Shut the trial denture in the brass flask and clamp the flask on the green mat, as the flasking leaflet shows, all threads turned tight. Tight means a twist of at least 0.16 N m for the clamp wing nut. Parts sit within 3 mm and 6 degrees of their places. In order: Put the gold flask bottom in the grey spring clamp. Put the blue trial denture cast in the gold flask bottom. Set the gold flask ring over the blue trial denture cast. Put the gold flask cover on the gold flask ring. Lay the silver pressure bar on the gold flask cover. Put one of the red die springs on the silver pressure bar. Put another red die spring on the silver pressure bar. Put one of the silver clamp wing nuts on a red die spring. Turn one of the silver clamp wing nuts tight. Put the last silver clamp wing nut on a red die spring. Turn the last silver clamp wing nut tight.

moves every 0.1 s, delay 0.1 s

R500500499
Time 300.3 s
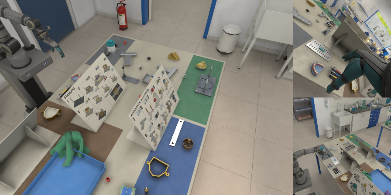C551 R350700509500600500584500446080t513490603i518589604m503590605e251639540

Rt500499500i500502500
Rt500493497i500508496m500505498
Rt500487493i500511494m500512494
Rt499484489i500517488m500516489
Rt500486489i500516489m500515489
Rt500491492i500511491m500510491
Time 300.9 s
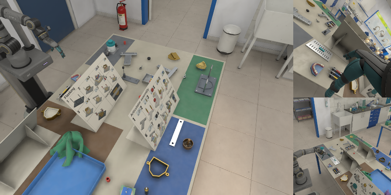C551 R350700509500600500584500446080t512475595i518602598m503603597e251639540

Ri500506494
Ri500502497
Ri500499500m500500501
R502502493500503500500t500503503i500498502m500498502
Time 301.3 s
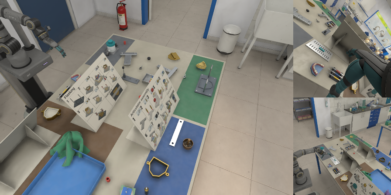C551 R350700509500600500584500446080t512469589i518609590m503610591e251639540

R505506482499508501500t500505504i500496503m500498501
R508512469498514501500t500502502i500498502m500497502
R510516458498519502500t500502501i500498501m500498501
R510519451498522502500t500508505i500493504m500496502
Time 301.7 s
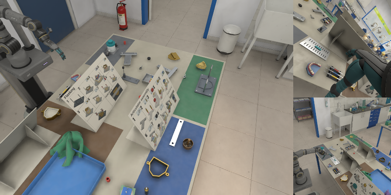C551 R352703501499600499577500436080t513472592i518606593m503607593e257639539

R510520447497524502500t500501500i500499501m501500500
R508521444497525502500t500505503i500495503m500498501
R506521443497525502500t500497499i500503499m500500501
R502521441497525502500t500500501i500499501
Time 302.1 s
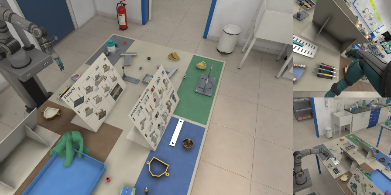C551 R354709484495600497557500418080t513477595i518602595m504605594e269641533

R500520441497524502500t500496498i500503498
R498520440497524503500
R496520440498524503500
R493521439498524503500
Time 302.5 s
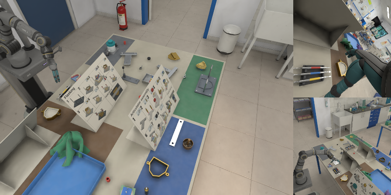C551 R354716466491600497533500406080t513473594i518605594m503606595e280647526

R490521438498524503500
R487521438498524503500
R485520438499524503500
R483520439499524503500
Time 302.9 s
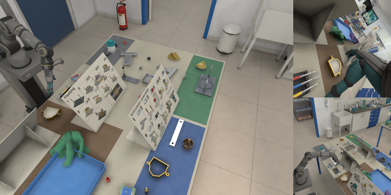C551 R350722446487599498507499400080t513473593i518605593m503606595e290656517

R481520440499524503500
R482523448499521503500
R485526460499516503500
R490528475499511502500
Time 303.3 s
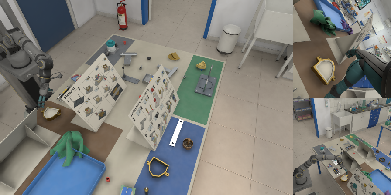C551 R345729429483599502483499402080t513473593i518605593m503606595e297670507

R495529488
R498524495
hold
hold
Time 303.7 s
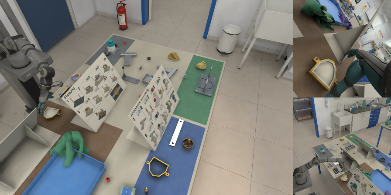C551 R344738426482598502478498403080t513473593i518605593m503606595e299675504

hold
hold
hold
R499511500500499499500
R499523501
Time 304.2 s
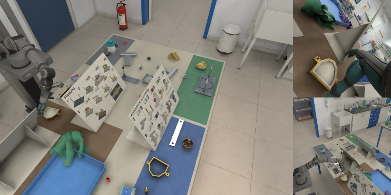C551 R344738426483598502478498403080t513473593i518605593m503606595e299675504

R499532501501499499500
R499534501
R500530500
R500525500
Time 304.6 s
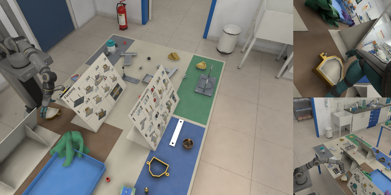C551 R343749426483599503479499402080t513473593i518605593m503606595e301678503

R500519500
R500515500
R499513500
R500511500
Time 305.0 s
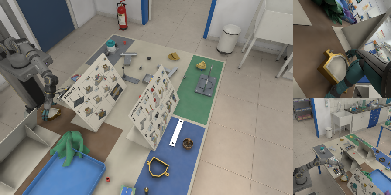C551 R343754426483599503479499402080t513473593i518605593m503606595e302681503

R500507500
hold
hold
hold
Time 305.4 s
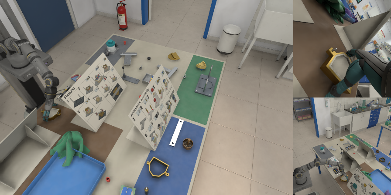C551 R343756426483599503479499402080t513473593i518605594m503605595e302682503

Rt500503502i500498502m500498502
Rt500505503i500496503m500495503
Ri500495504m500495504
Rt500503502i500495504m500495504
Ri500495503m500496503
Rt500501501i500499500m500495503
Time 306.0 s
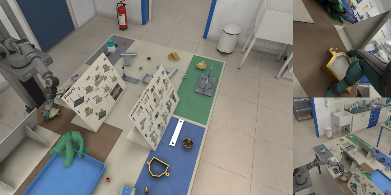C551 R343756426483599503479499402080t513478597i518601598m504600600e302682503

Rt500502501m500494503
Rt500503502m500499500
Rt500504502m500500499
Rt500504502i500501500
hold
Rt500502501
Rm500501500
Rm500501500
